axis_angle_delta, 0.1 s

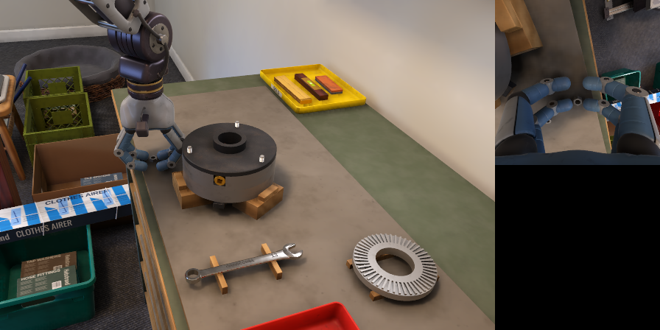R 706 318 13, 0 0 -100, -97 25 0, 15, tips 18 -16 131, 18 15 130, -18 16 131, -18 -16 130. Base. Camera 617 -377 483, 31 77 -56, 94 -35 4

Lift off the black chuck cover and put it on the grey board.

position: 0.0 0.0 0.0; gripper: 1.9; thumb: 0.0 -0.1 -0.1; index: 0.0 0.2 0.0; middle: 0.0 0.2 0.0; ring: 0.0 -0.2 0.0
